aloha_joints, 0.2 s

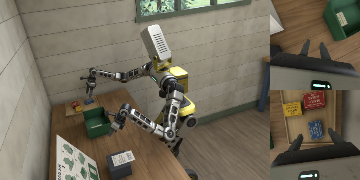R joints 59 37 -25 70 48 -95 -4, 608 -357 88, 38 8 -92, 21 -98 0, 87. L joints 36 40 -9 108 58 -98 -5, 510 274 104, 48 -29 -83, -52 -85 0, 34. Torso joints 295. Base. Camera 556 1304 892, -19 -87 -45, -96 27 -10
[0.625, 0.702, -0.153, 1.880, 1.018, -1.704, -0.095, 0.31, 1.029, 0.639, -0.434, 1.218, 0.843, -1.661, -0.075, 0.79, 0.295, 0.000, 0.000, 0.000]

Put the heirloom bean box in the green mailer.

[0.626, 0.702, -0.154, 1.880, 1.017, -1.704, -0.095, 0.31, 1.006, 0.631, -0.438, 1.201, 0.834, -1.625, -0.083, 0.76, 0.295, 0.000, 0.000, 0.000]
